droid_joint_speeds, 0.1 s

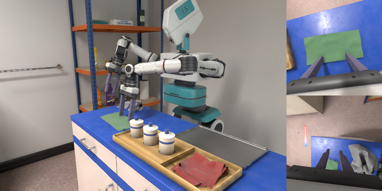R joints 135 43 -125 112 -80 69 -25, 497 -214 121, 34 -2 -94, -94 7 -34, 40. L joints 100 12 -101 82 -89 78 65, 530 11 20, 19 -2 -98, -9 -100 0, 95. Torso joints 219. Base. Camera 1114 934 404, -59 -77 -24, -79 61 -1

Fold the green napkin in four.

[-0.01, 0.00, 0.00, -0.01, 0.00, 0.00, 0.00, 0.69, -0.05, -0.01, -0.03, -0.03, -0.04, -0.05, -0.01, 0.26, 0.000, 0.000, 0.000, 0.00]
